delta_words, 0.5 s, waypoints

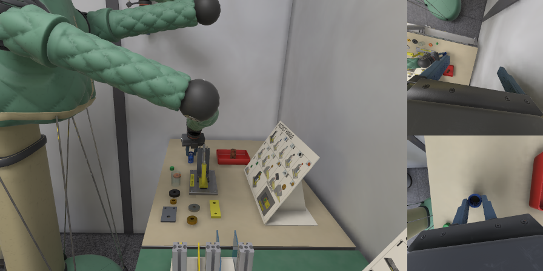R -46 547 1273, -9 92 38, 97 0 23, 30. L -315 -38 1564, 0 100 0, -2 0 100, 110. Base. Camera 602, 1 33 94, 100 -3 0

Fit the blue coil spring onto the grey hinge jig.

R up 62 close 30 L right 0 B500500500
